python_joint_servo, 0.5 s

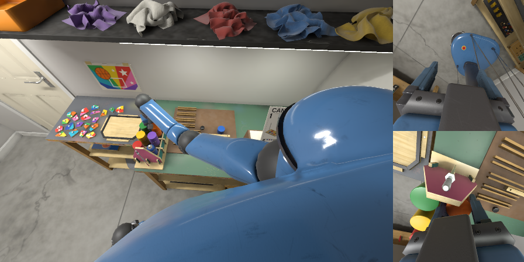R joints -18 41 56 0 -96 20, 634 -33 1018, 1 0 -100, -3 -100 0, 51. L joints 3 -42 122 0 -80 0, 170 220 885, 0 0 -100, 5 -100 0, 94. Torso joints 829. Base. Head -28 58. Camera 87 -33 1741, 47 -25 -85, -47 -88 0
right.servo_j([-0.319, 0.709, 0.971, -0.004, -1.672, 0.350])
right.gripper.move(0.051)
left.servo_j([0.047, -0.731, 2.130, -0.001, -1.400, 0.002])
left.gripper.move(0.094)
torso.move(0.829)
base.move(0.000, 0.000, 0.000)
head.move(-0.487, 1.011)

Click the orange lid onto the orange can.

right.servo_j([-0.320, 0.709, 0.974, -0.004, -1.686, 0.350])
right.gripper.move(0.066)
left.servo_j([0.049, -0.730, 2.130, 0.000, -1.403, 0.000])
head.move(-0.489, 1.011)
